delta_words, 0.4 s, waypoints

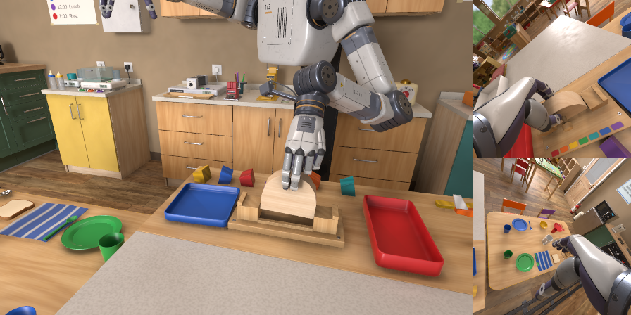R -275 -58 843, 0 100 0, -84 0 -54, 96, tips 15 -12 123, 21 106 124, 4 106 125, -13 107 122, -28 104 102. L 118 280 556, -5 100 2, 27 0 96, 30, tips 15 -24 124, 23 -69 126, 6 -69 125, -10 -43 56, -22 -42 51. Base. Camera 400, 0 38 92, 100 0 0

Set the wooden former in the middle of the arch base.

R right 0 L left 5 down 26 away 2 tipnear 1 tipright 3 close 15t503468488i498519494m500517494r500500500l501501500 B500500500
